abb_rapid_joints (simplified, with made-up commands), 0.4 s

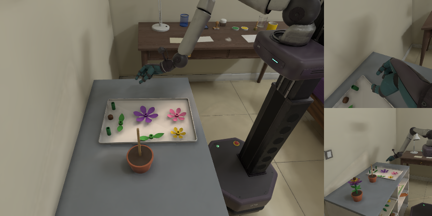R joints 52 86 31 88 -7 -42 39, 644 -224 911, 76 34 -55, 32 -94 -12, 18, tips 15 24 124, 15 70 126, 6 43 74, -10 40 66, -21 39 60. Torso joints 884. Base. Camera 710 676 1533, -15 -72 -68, -98 19 2
MoveAbsJ [51.5,85.7,31.2,88.1,-7.3,-42.3,38.5], v10, fine, tool0;
g_MoveTo 17.7;
Set_thumb [14.9,23.8,124.4];
Set_index [15.1,69.7,125.7];
Set_middle [6.3,43.5,74.1];
Set_ring [-9.9,40.1,65.8];
Set_little [-21.4,39.3,60.0];
Set_torso [884.2];
Set_base [0.0,0.0,0.0];

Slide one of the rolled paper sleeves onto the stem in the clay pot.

MoveAbsJ [38.4,96.5,32.9,67.4,-7.7,-40.3,36.5], v300, fine, tool0;
Set_thumb [14.4,23.6,125.0];
Set_index [14.8,70.0,125.7];
Set_middle [6.2,43.5,73.9];
Set_ring [-10.3,40.1,66.6];
Set_little [-21.1,39.3,60.2];
Set_base [-0.1,0.1,0.0];
